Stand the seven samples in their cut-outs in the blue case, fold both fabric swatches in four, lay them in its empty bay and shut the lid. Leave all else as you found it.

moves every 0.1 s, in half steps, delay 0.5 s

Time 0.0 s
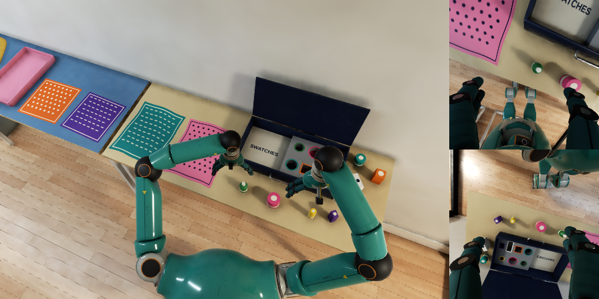C560 R556743347500600499400500508126t500425646i512574647m488574647e585722289 L492784388500600499600500492126t500575645i512426647m488426647e420740370

hold
R500496500 L500494500
R500484497e500484497 L500482500e503504508
R500468497e500468494 L500466497e504498513
R500454497503500500500e497458494 L499454499e506486508
R499446499e491456497 L500446500503500500500e509478503
R500452500e493456499 L500450500e508474500
R500458500e496458499 L500456500e507472498
R500460500e499460499 L500462500e504472499
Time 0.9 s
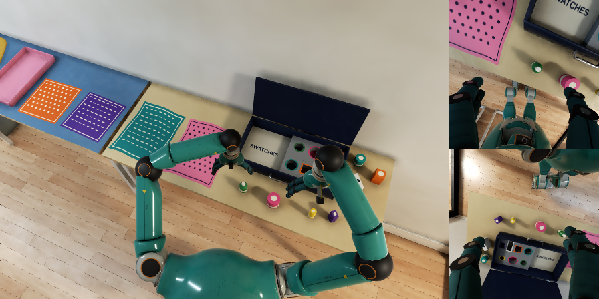C560 R556740346500600499400500508126t500425646i512574647m488574647e585721289 L492781388500600499600500492126t500575645i512426647m488426647e421740371

R500458500e496458499 L500460500e506470497
R500458500e496458499 L500460500e506470497
R500462500e499458499 L500464500e506472497
R500472503e503460497 L501474501497500500500e503478500
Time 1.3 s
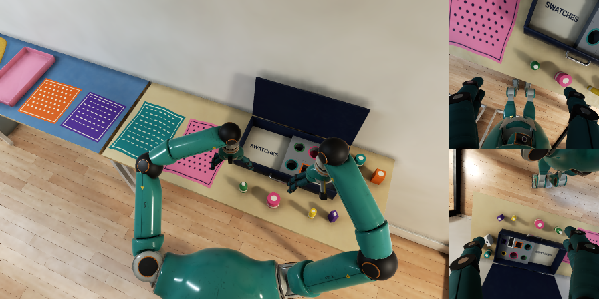C560 R556730346500600500400500508126t500425646i512574647m488574647e583711288 L491770387500600501600500492126t500575645i512426647m488426647e422736372

R500488506497500500500e504470499 L500490503e503490503
R501500504 L500502503e501504504
hold
hold
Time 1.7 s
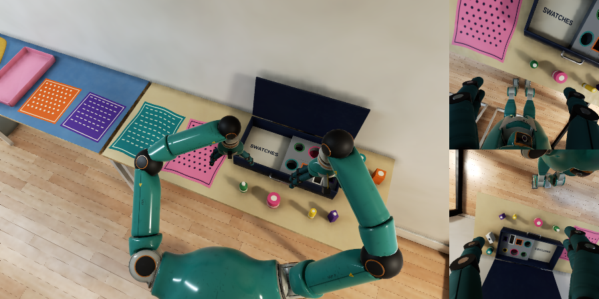C560 R556719346500600500400500508126t500425646i512574647m488574647e583700288 L492760387500600500600500492126t500575645i512426647m488426647e423728371

hold
hold
R500500500 B501498499
B502495497
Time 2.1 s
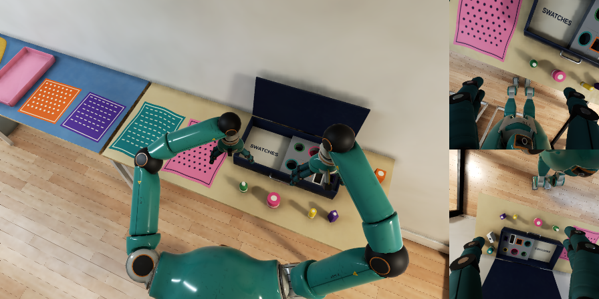C560 R556719347500600499400500508126t500425646i512574647m488574647e583696288 L492760388500600499600500492126t500575645i512426647m488426647e424728372

B504490495
L503500500 B506484493
B507480491
B508476489
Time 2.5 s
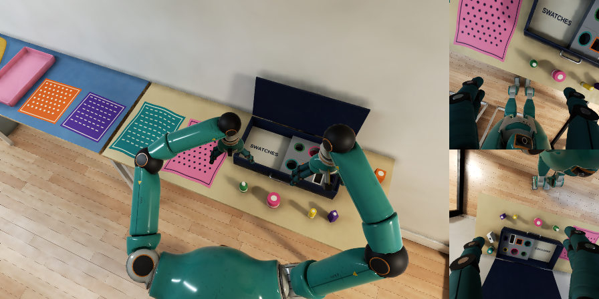C560 R556718347500600499400500508126t500425646i512574647m488574647e583696288 L492759388500600499600500492126t500575645i512426647m488426647e424727372

B510472487
B512469486
B512467484
B513465483
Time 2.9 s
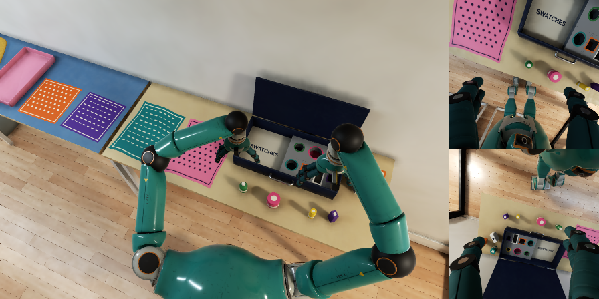C560 R564718347500600499400500510126t500425646i512574647m488574647e590696288 L501759389500600499599500490126t500575645i512426647m488426647e433727375

B513463483
B513463483
B513463483
B513464483
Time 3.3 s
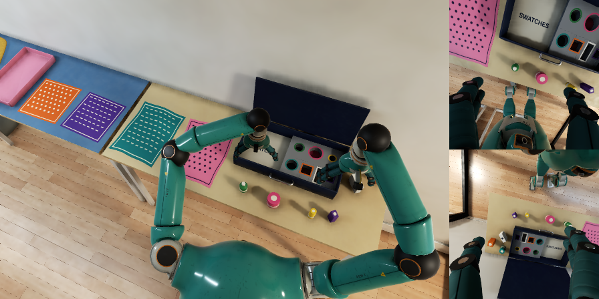C560 R578718347500600499401500514126t500425646i512574647m488574647e600696287 L517759392500600499599500486126t500575645i512426647m488426647e446727379

B512466484
B512468485
B511470486
B509474487
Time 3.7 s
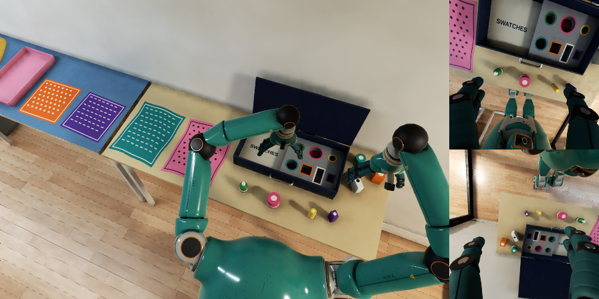C560 R602718346500600499402500519126t500425646i512574647m488574647e622696284 L543759394500600499598500480126t500575645i512426647m488426647e473727386

B508478489
B507482492
B505487494
B503492496
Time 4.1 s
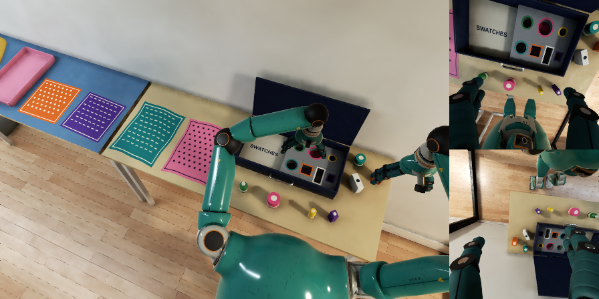C560 R618718344500600499403500523126t500425646i512574647m488574647e633696282 L561759394499600499597500476126t500575645i512426647m488426647e489727389

B501496498
hold
hold
hold
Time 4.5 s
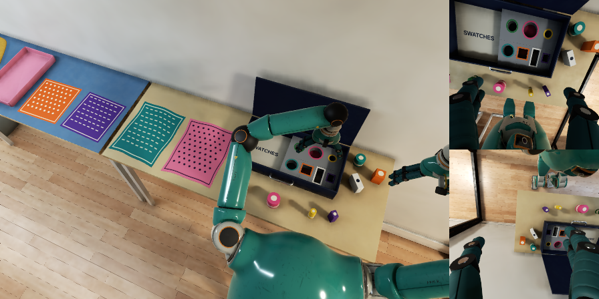C560 R629718342500600499404500526126t500425646i512574647m488574647e644696279 L574759394499600499596500473126t500575645i512426647m488426647e503727391

hold
hold
hold
hold
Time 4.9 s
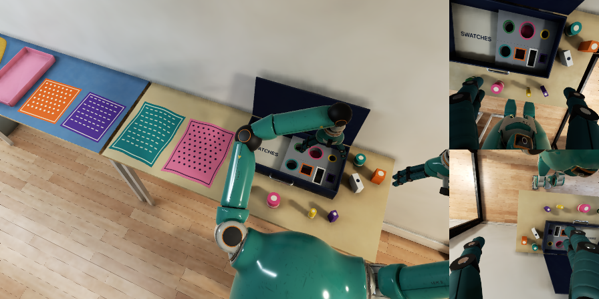C560 R631718341500600499404500527126t500425646i512574647m488574647e646696279 L576759394500600499596500473126t500575645i512426647m488426647e506727391

R518524490500488500500t500507500i500493500m500493500
R539550479500474500500t500512500i500488500m500488500
R555566472500466500500
R556568471500464500500t500509499i500490499m500490499
R555568472500464500500t500507500i500489500m500489500e567572476
R552564472500466500500t500506500i500489500m500489500e550566471
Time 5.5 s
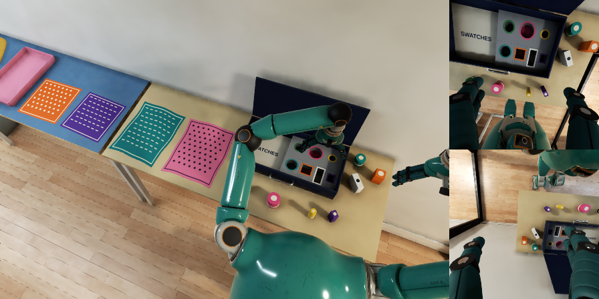C560 R631719341500600499403500526126t500425646i512574647m488574647e649698278 L576759394500600499596500473126t500575645i512426647m488426647e506727391

R545556477500470500500t500506500i500488500m500488500e536556474
R536548482499474499500t500507500i500489500m500489500e528546480
R532544487499476499500t500507500i500489500m500489500e518532478
R532550489499472499500t500508500i500489500m500489500e499514463
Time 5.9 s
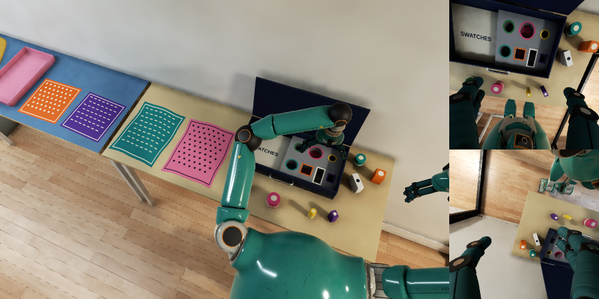C560 R641731336500600499400500504106t500437646i512561647m488561647e661709274 L576759394500600499596500473126t500575645i512426647m488426647e506727391

R535556492501466499500t500508500i500495500m500495500e482494449
R534558497501464499500t500509500i500495500m500495500e482492458
R530558507500464500500t500509500
R523560519499464499500t500498500i500499500m500499500
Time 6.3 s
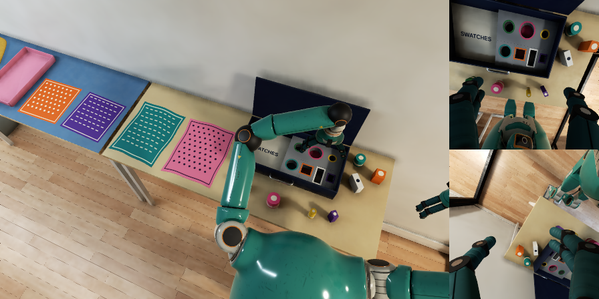C560 R652744331500600500402500481085t500445646i512548647m488548647e670722269 L576759394500600499596500473126t500575645i512426647m488426647e506727391

R518558531500464497500t500507499i500492499m500492499
R507560548500464500500t500504500i500499500m500499500
R497560567500464500500t500509499i500495499m500495499
R486556584501466499500t500502500i500503500m500503500
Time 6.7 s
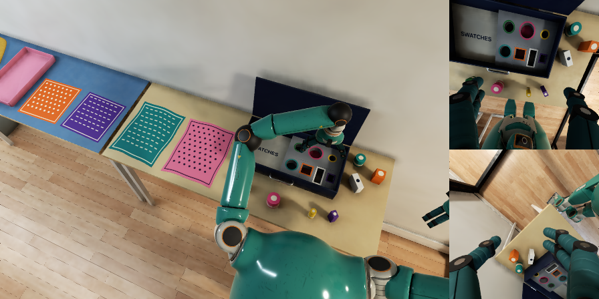C560 R659757330500600500411500455066t500455646i512538647m488538647e669723259 L576759394500600499596500473126t500575645i512426647m488426647e506727391

R476548594501468499500
R469540595500470500500e532586625
R466534595500474500500e512572623
R464530595501474499500e495548615
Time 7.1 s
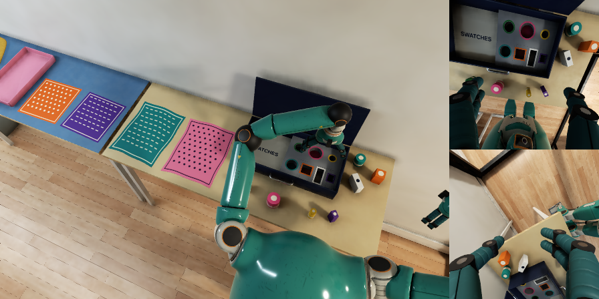C560 R662768336500600500424500435056t500460645i512534646m488534646e672726264 L576759394500600499596500473126t500575645i512426647m488426647e506727391

R462532597501474499500e483532601
R464532595501474499500e478512592
R464532595500474500500e471508588
R466532595501474501500e465516588
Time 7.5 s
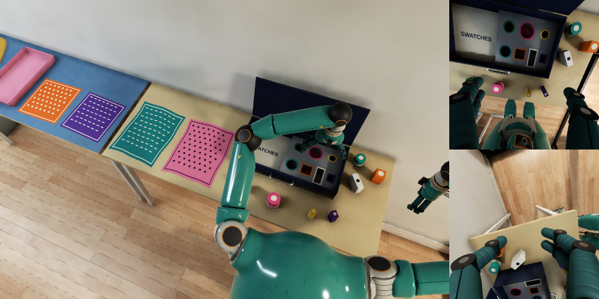C560 R658779356500600500443500418056t500463645i512536646m488536646e681743288 L576759394499600499596500473126t500575645i512426647m488426647e506727391

R466532595503472500500e461508581
R466532595501472499500e453508580
R466530595501474499500e448512577
R468538588503478500500
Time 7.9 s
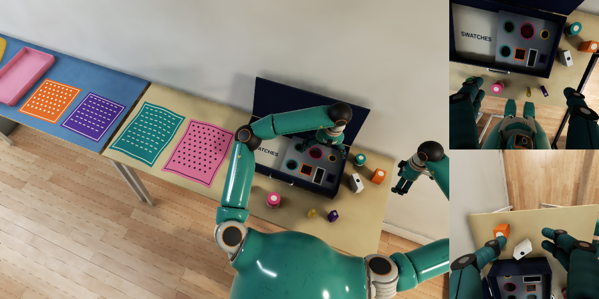C560 R650786377500600500460500408057t500462645i512537646m488537646e679750312 L576759394500600499596500473126t500575645i512426647m488426647e506727391

R472542578503482500500
R479544563501488499500
R485544547
R492530526
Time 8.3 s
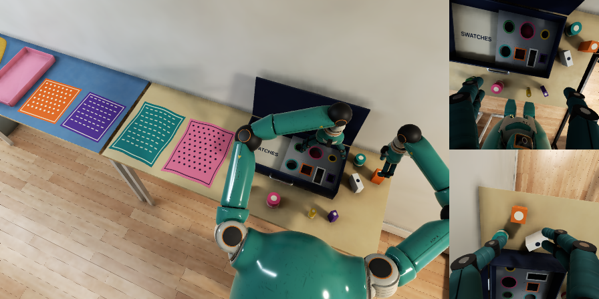C560 R643793398500600499480499402057t500462645i512537646m488537646e670753331 L576759394500600499596500473126t500575645i512426647m488426647e506727391

R497514509501500501500
hold
hold
R500518500
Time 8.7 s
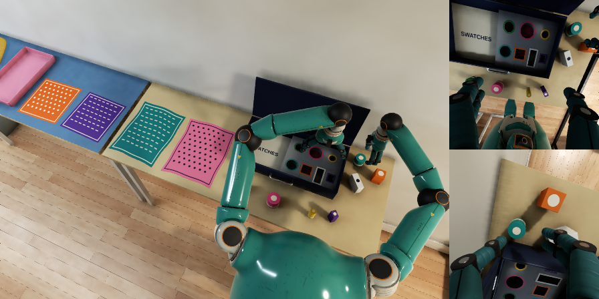C560 R637802415500600499493499400057t500462645i512537646m488537646e658757345 L576759394499600499596500473126t500575645i512426647m488426647e506727391

R499538501
R499544501
R499538501501498501500t500504500i500496500m500496500
R499536499t500512500i500488500m500488500
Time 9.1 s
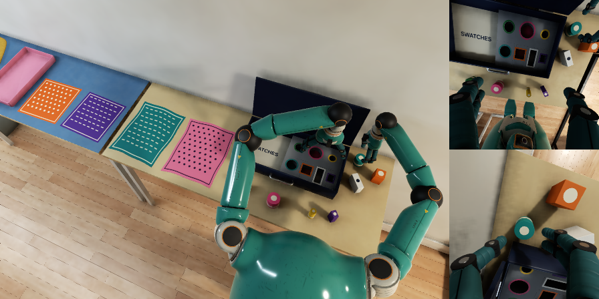C560 R635806419500600500494500400057t500462645i512537646m488537646e656758348 L576759394500600499596500473126t500575645i512426647m488426647e506727391

R500530500t500512500
R500518500t500501500i500499500m500499500
R500506500t500504499i500497500m500497500
Rt500508498i500494499m500494499
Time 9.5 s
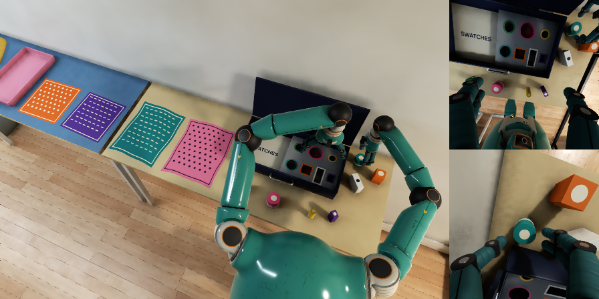C560 R635812419500600500494500400057t500462645i512537646m488537646e656761347 L576759394500600499596500473126t500575645i512426647m488426647e506727391

Rt500513497i500490498m500490498
Rt500511497m500492498
Rt500511497i500491498m500491498
hold
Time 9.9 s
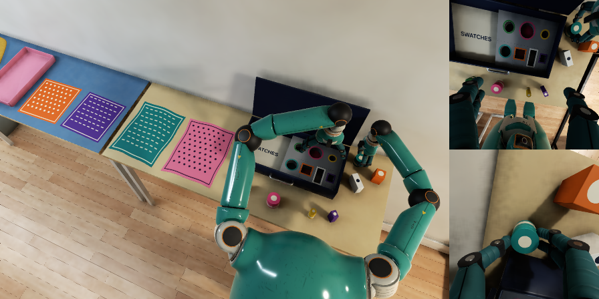C560 R635818419499600500495500400039t500471646i512528647m488528647e656765347 L576759394500600499596500473126t500575645i512426647m488426647e506727391

hold
R500470500 L474514498500488500500t500492500i500509500m500509500e466494503
R500436500 L449530495500474500500t500488500i500512500m500512500e431482503
R497412500 L433536494500466500500t500488500i500511500m500511500e415484502
R490406499 L429540493500464500500t500491499i500511499m500511499e421494501
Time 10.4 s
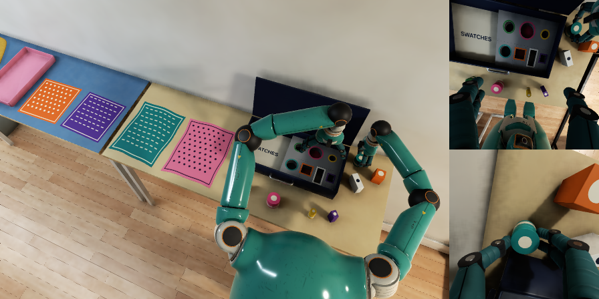C560 R635818419499600500495500400037t500473645i512527646m488527646e656765347 L576759394500600499596500473126t500575645i512426647m488426647e506727391

R472418498499492499500 L431542494500464500500t500493500i500511500m500511500
R450438497499482499500 L431540494499464499500t500494500i500511500m500511500
R425464494500474500500 L429540496497464500500t500494500i500512500m500512500
R408486492500468500500 L428540494499464501500t500493500i500512500m500512500
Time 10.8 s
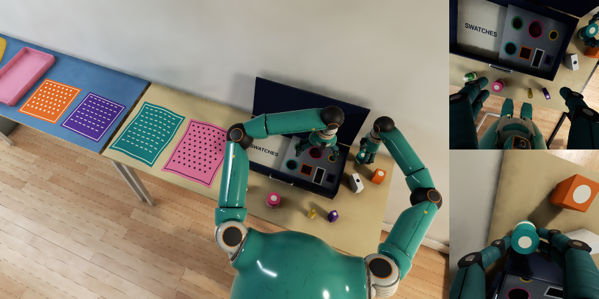C560 R635809419499600501495501400037t500473645i512527646m488527646e656762347 L569763394500600500599500485113t500566646i512436647m488436647e499725392

R387496494501460501500e462484528 L429542493500464500500t500493500i500512500m500512500
R380496495501460499500e455478529 L425540494500464500500t500492500i500512500m500512500
R380494495501460499500 L425540494500464500500t500491500i500512500m500512500
R384496494500460500500 L429540493500464500500t500491500i500505500m500505500
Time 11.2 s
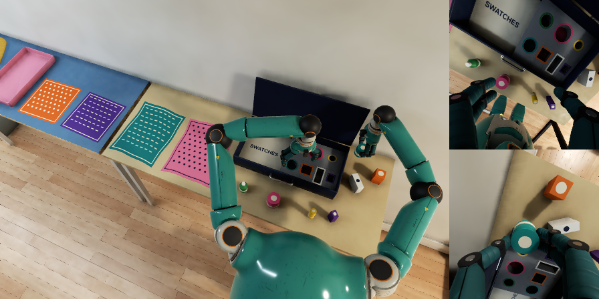C560 R628793418500600500503500400037t500473645i512527646m488527646e653753349 L553772392500600500599500513093t500558646i512448647m488448647e482726392

R385498492500460500500 L429540493499464501500t500491500i500505500m500505500
R385496492501458499500 L428542494499464501500t500491500
R382496492501458499500 L426542496500464500500t500498500i500503500m500503500
R385500492501460499500 L428540494500462500500t500489498i500511498m500511498
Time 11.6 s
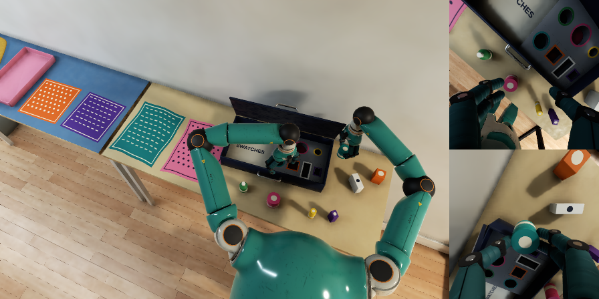C560 R607793416499600500527500404037t500473645i512528647m488527647e647751354 L538781391500600500592500539070t500549646i512462647m488462647e465730390

R388506495501462501500 L431540494500464500500t500495500i500501500m500501500
R405514495500468500500t500508498i500491498m500493499 L433540494500466500500t500495500
R431522494500480500500 L443540495500476500500
R452528495 L456536497500486500500
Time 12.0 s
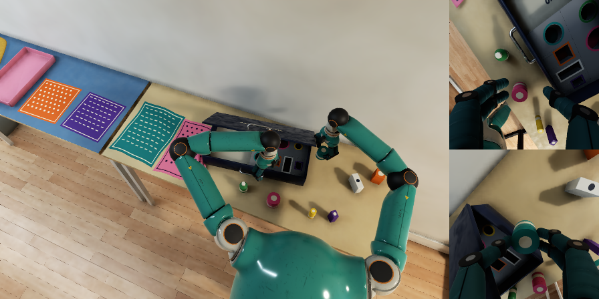C560 R582793414500600500555500417036t500475645i512529647m488529647e632750362 L521791390500600500575501566053t500538646i512468647m488468647e446734382

R476522499t500510497i500490498 L476522499
L493508499
R501512501
hold
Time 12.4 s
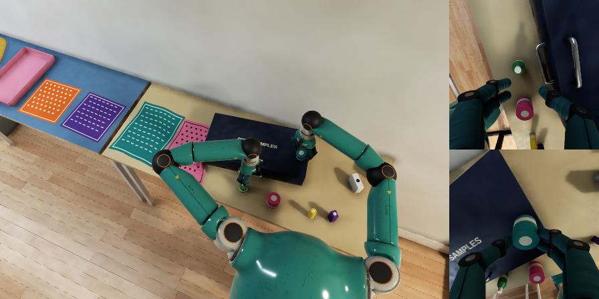C560 R561795413500600500573500431037t500474645i512529647m488527647e617750366 L506800388500600500557500582046t500533645i512470647m488470647e433738372

hold
hold
L500500503
hold
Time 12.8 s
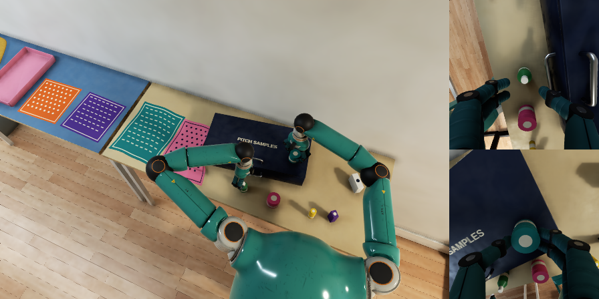C560 R558796413500600500573500432036t500474645i512529646m488527647e614751366 L503803388500600500555500583047t500533646i512469647m488469647e431738370

L500500503
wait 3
R503482500 L482482510t500508500i500491500m500491500
R501456496500502500500 L461462521t500516500i500483500m500483500
R500448480500512500500 L445454534499498499500t500524500i500476500m500476500
R498464462500522500500e518470493 L437458548499498499500t500528500i500473500m500473500
R498486448500530500500e534472488 L438474565499494496500t500529499i500472499m500472499
